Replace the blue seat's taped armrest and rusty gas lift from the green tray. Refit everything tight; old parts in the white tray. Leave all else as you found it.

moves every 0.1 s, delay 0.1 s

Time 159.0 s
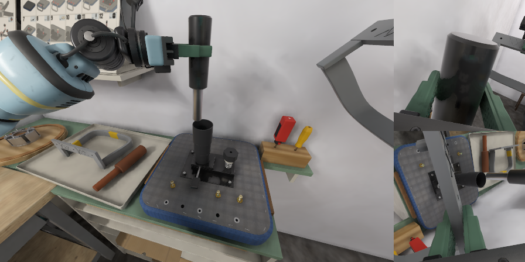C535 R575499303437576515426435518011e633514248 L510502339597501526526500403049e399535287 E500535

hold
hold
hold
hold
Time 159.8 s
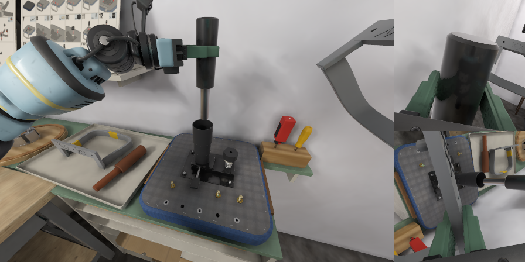C535 R575499303437576515426435518011e633514248 L511502339597500526526500403049e399534286 E500535

hold
L499513499
L498529499
L498540499
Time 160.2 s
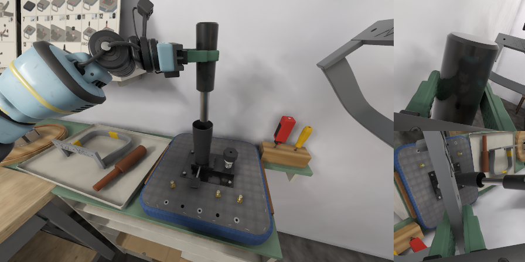C535 R575499303437576515426435518011e633515248 L511508339597500526526500403049e398538286 E500535

L499540499
L500541499
L500540498e495524497
L500540498
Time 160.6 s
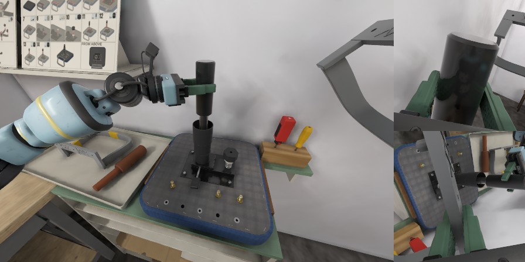C535 R576499303437576515426435518011e633514248 L511526339597500526526500403049e395549285 E500535

L500538498
L500527499
L500515499
L500508499
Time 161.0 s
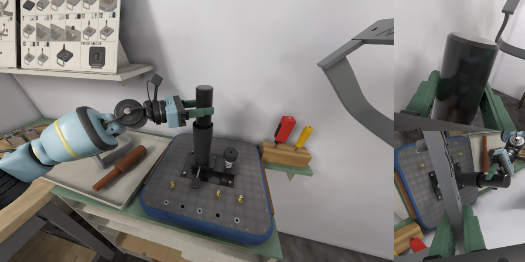C535 R575499303437576515426435518011e633514248 L510539339596500526526500404049e395558284 E500535

L500507498
L500503499
hold
hold
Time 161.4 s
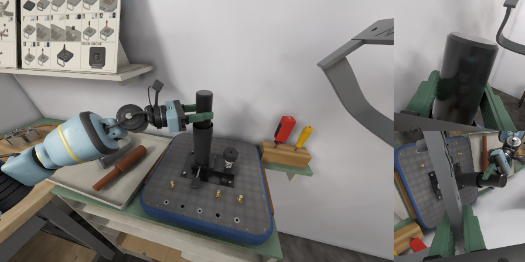C535 R575499303437576515426436518011e633514248 L511542339597500526526500403049e395560283 E500535

L500498499501500499500
hold
hold
L500505499
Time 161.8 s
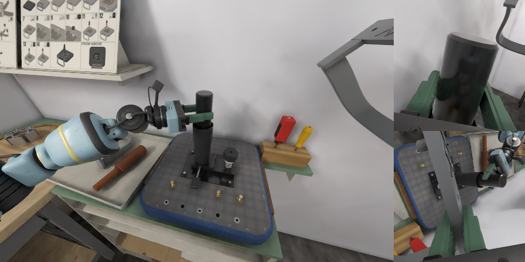C535 R575499303437576515426435518011e633514248 L510542339597500526526500403049e395560283 E500535

L500513499
L500518499
L500515499
L500509499
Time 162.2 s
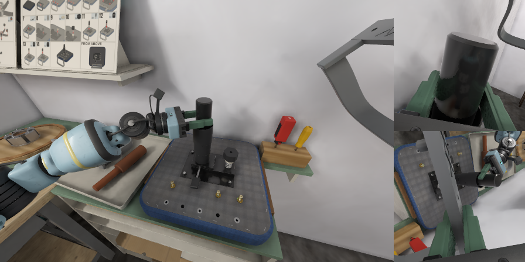C535 R575499303437576515426436518011e633514248 L510548339597499526526500403049e395566282 E500535

hold
hold
hold
R487510500 L501503499500500501526
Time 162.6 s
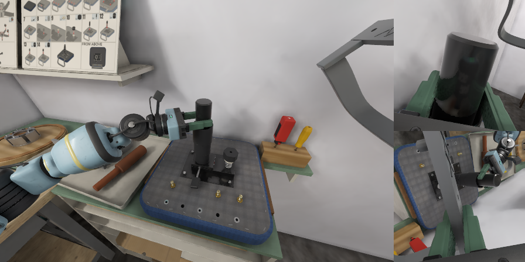C535 R575499303437576515426435518011e633514248 L510548339596499526526500403049e395566282 E500535

R474522499 L500500499
R469527498 L500499499
R469526497499499499500 L496499499
R469526498e501504502 L478500494
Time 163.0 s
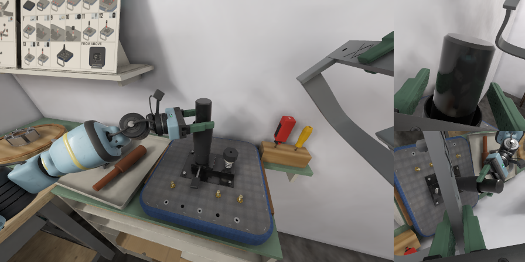C535 R563510302437576515426435518011e634519248 L510547339597500526526501404075e394565282 E500535

R469526498e500503503 L458500488501501500500
R468526498e499504505 L454496482507504502500
R468527498499499499500e497503508 L464493478514509506500
R469527498e496502509 L482488479521513509500
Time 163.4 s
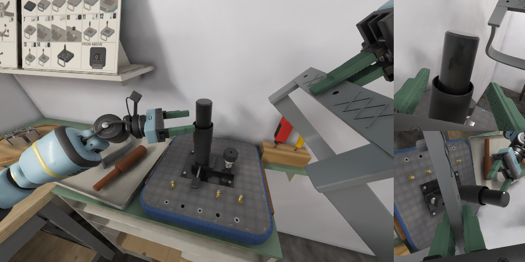C535 R550522302437577515426436518011e635520250 L493546332598501521520512403075e384569273 E500535

R470527498e495501510 L496487480525515510500
R470527499e494501512 L503487481526516510500
R471524499499499500500e493499512 L504485482526516510500
R482515499 L505487482526517510500
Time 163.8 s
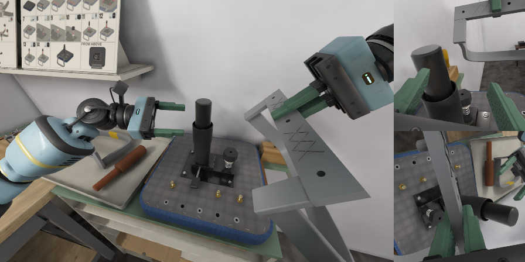C535 R536534302437576514426435517011e632521255 L493540324599512501494549413075e386567276 E500535

R495505499 L504488483526516510500
L505487483526516511500
L504487483526516511500
L504487483526516510500
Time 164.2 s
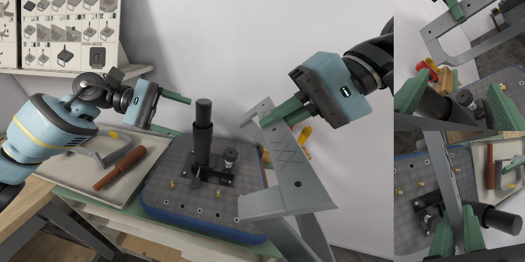C535 R535536301437576514425436517011e631521256 L494535316594531485466575443075e392559282 E500535

L504487484526515510500
L506487484526515510500e513471511
L509486483526516511497e516469511
L517486482525516511500
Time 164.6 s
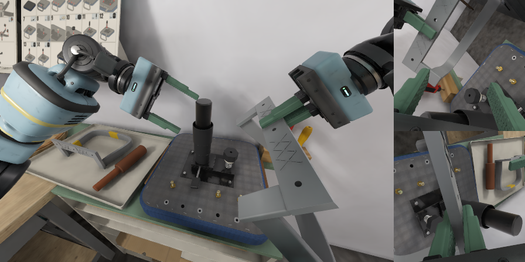C535 R535535301437576514425436517011e631521256 L497530309583552481446583485072e399548287 E500535

L526485480523514509495
L537486481516509506500
L546488482508505503495
L550490483
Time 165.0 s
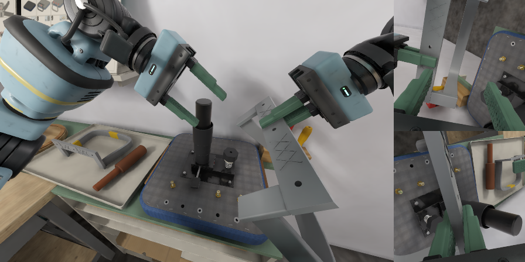C535 R535535301437576514425436517011e631521256 L512524301575564483437577514062e413537293 E500535

L548491484501500500500
L530495490
L510498496
hold
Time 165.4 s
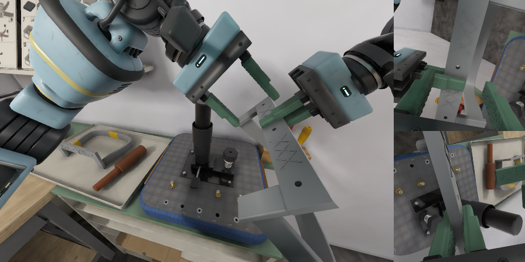C535 R535535301437576514426435517011e631521256 L526522296574565483437576515062e423532295 E500535

hold
hold
hold
hold
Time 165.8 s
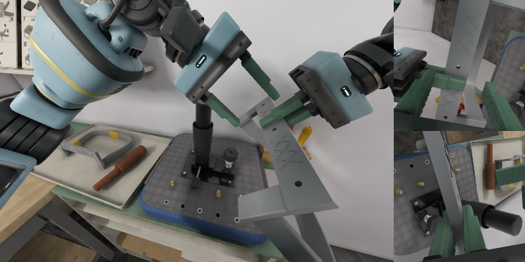C535 R535535301437576514425435517011e631521256 L525522297575564483437576514062e423532295 E500535

hold
hold
L509507498
L518514496
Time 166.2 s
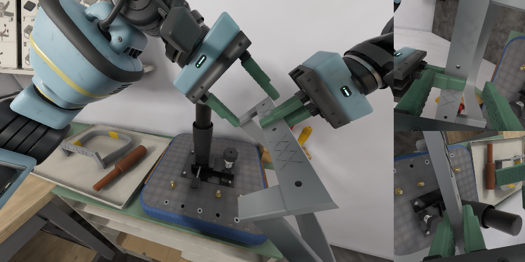C535 R535535301437576514425436517011e632521256 L527523296575564484437577514062e424533295 E500535

L521516495499501501500
L519514495e512502502
L516513496500500500500e508501501
R500498499 L512511496
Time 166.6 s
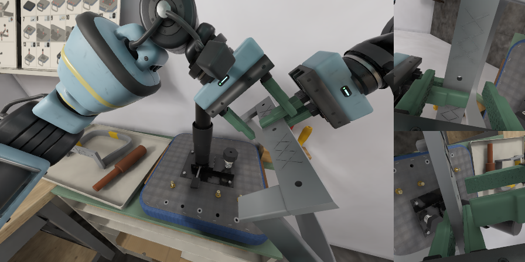C535 R535535301437576514425436517011e631521256 L535529295574565482437576514062e429534296 E500535

L507506498
hold
L500500500
L500500499500500500460
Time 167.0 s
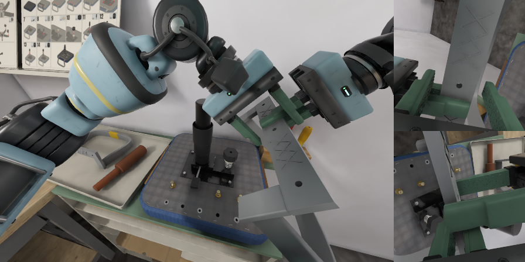C535 R535535301437576514425436517011e631521255 L537531294574565483437576514062e430535296 E500535

L500500499500500500460
L500500500500500500460
L500500500500500500460
L499500500500500500490
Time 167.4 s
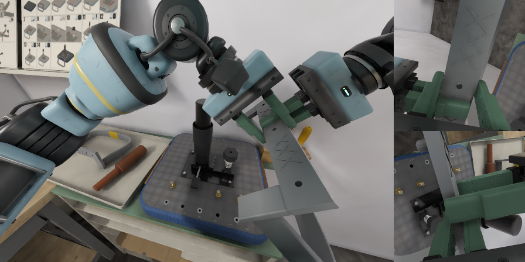C535 R535535301437576514425435517011e631521256 L537531294574565483437576514040e430535296 E500535

L499500500500500500490
L499500500500500500490
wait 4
R501500500500500500529
hold
hold
R500500499 L501497499
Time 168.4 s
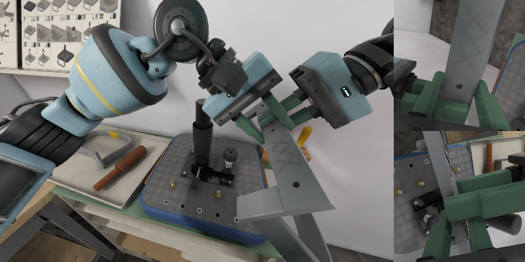C535 R535535301437576514426435517035e632521255 L537532294573566483436576514040e430535296 E500535

hold
hold
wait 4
R499500500
hold
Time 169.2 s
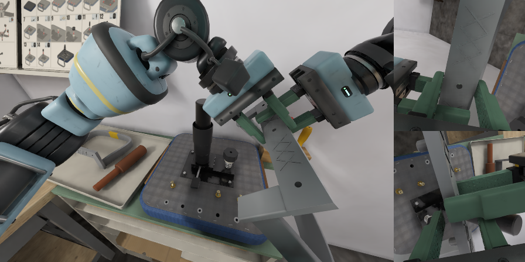C535 R535535301437576514425436517040e631521256 L537531294574565483436576514040e430535296 E500535

hold
hold
R514483497
R530469496500500498505
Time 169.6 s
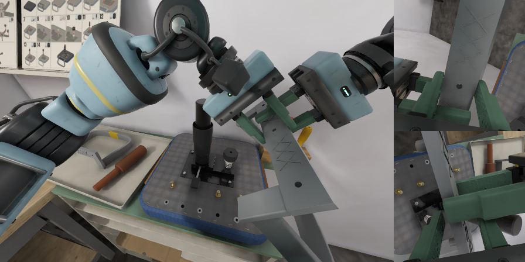C535 R537533301437577514425436517040e632521254 L537531294574565483436576514040e430535296 E500535

R541477504499500493500
R546495515497500487508 L499499499500499500500
R548508524496500483500e496494503 L493501497497491504500
R548515528496500481506e493493507 L487502493494484508500
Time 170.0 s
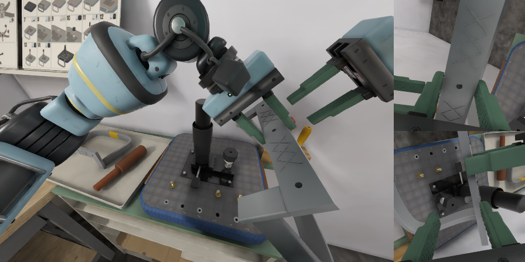C535 R556528306450586511416449519052e632519253 L536532293573567486433574510040e429533295 E500535

R548517529496500480500e491493510 L484502490493481510500
R548518529496500480506 L484502489493480510500
R548517529496501480500 L484502490494480511500
R549518529496501480506 L484503490493480511500
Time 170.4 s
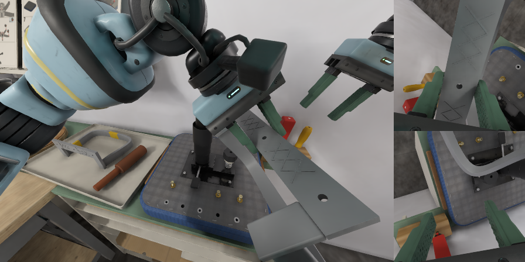C535 R577535318476597505406475521064e628517258 L529533289563578499423561480040e425523293 E500535

R549517529496500480500 L484503490493480510500
R546515527496500481500e487495513 L484504490493481510500
R529509516497500487500 L484505492493481511500
R511503506 L484506493493480511500
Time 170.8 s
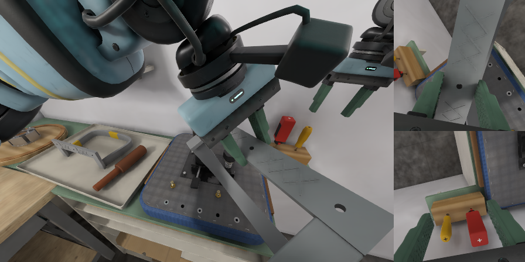C535 R594540328499600499402499522070e624516263 L522536285548588507425545451040e424513289 E500535

R502501501 L485507494494480511500
L485508495494480511500
L485509497493480511500e503485493
L485510498493481510500
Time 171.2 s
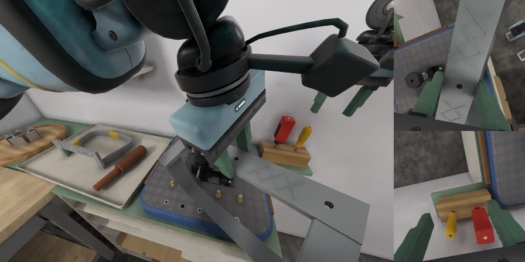C535 R594541329500600500402500522070e623516264 L516540283529595510438527426040e425507286 E500535

L485511499493481511500
L485513499493480511500
L485516499493480511500
L485521498493481511500
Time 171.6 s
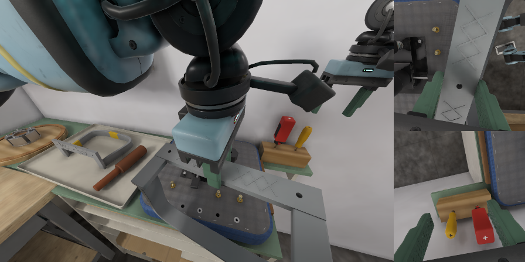C535 R594541329500600500402501522070e623516264 L509546283511599506461510409040e427504285 E500535

L486529499494484509500
L488537500496488507500e499509505
L491541501497494504500e497514507
L494542501e497517508
